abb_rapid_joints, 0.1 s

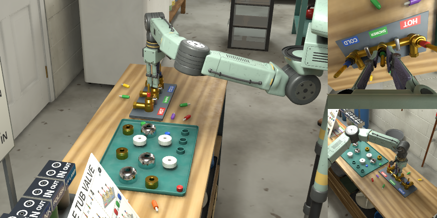R joints -28 105 92 85 -105 -89 -48, 774 -153 91, 0 0 -100, 16 99 0, 21. Torso joints 560. Camera 205 1430 869, 28 -84 -47, -95 -32 1
MoveAbsJ [-27.8,105.1,91.8,85.2,-105.2,-89.5,-48.0], vmax, fine, tool0;
g_MoveTo 20.6;
Set_torso [559.9];

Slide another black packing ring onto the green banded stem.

MoveAbsJ [-27.8,104.7,92.0,85.4,-104.8,-89.2,-48.1], vmax, fine, tool0;
g_MoveTo 16.9;
